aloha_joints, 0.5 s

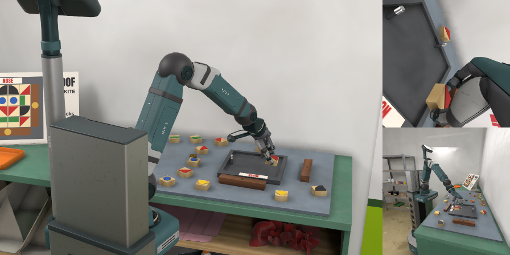R joints 17 19 110 6 -41, 616 -182 81, 12 -45 -89, 97 25 0, 21, tips 15 22 124, 15 72 125, 6 45 63. Torso joints 489. Base. Camera -1081 -833 821, 82 47 -33, 51 -86 2
[0.298, 0.323, 1.918, 0.113, -0.716, 0.22, 0.015, 0.022, 0.124, 0.015, 0.072, 0.125, 0.006, 0.045, 0.063, 0.489, 0.000, 0.000, 0.000]

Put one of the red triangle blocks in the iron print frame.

[0.302, 0.401, 1.946, -0.001, -0.723, 0.07, 0.016, 0.032, 0.122, 0.016, 0.061, 0.123, 0.006, 0.045, 0.063, 0.490, 0.000, 0.000, 0.000]
